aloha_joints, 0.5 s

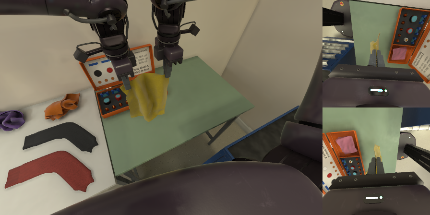R joints 138 26 -125 97 -75 40 53, 493 -150 321, 0 0 -100, -98 -18 0, 3. L joints 135 8 -117 92 -70 43 91, 469 8 323, 0 0 -100, 98 18 0, 2. Torso joints 738. Base. Head -16 54. Camera 126 -21 639, 56 -16 -82, -27 -96 0
[2.355, 0.148, -2.033, 1.604, -1.225, 0.758, 1.584, 0.02, 2.402, 0.460, -2.183, 1.701, -1.304, 0.693, 0.919, 0.03, 0.738, 0.000, 0.000, 0.000, -0.278, 0.949]

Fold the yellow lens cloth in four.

[2.355, 0.148, -2.033, 1.604, -1.225, 0.758, 1.586, 0.00, 2.402, 0.461, -2.183, 1.701, -1.304, 0.693, 0.920, 0.05, 0.738, 0.000, 0.000, 0.000, -0.280, 0.949]
